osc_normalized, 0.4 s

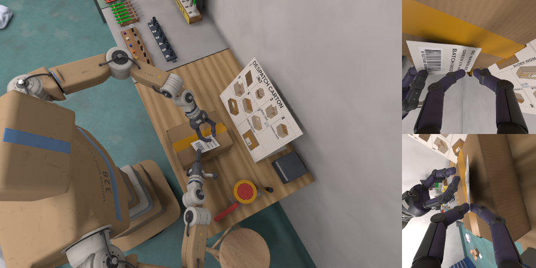R 444 -68 146, 52 71 -47, -28 -38 -88, 0, tips 0 -6 145, 0 6 146. L 529 -34 153, 24 -64 -73, 94 35 0, 14, tips 0 16 146, 0 -14 147. Base. Camera 274 -295 1133, 21 28 -94, 86 -51 4

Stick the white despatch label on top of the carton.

[-0.003, 0.002, -0.070, 0.000, 0.000, 0.000, 1.00, 0.000, 0.000, 0.000, 0.000, 0.000, 0.000, 0.000, 0.001, -0.190, 0.000, 0.000, 0.000, 0.78, 0.000, 0.000, 0.000, 0.000, 0.000, 0.000, 0.000, 0.000, 0.000]
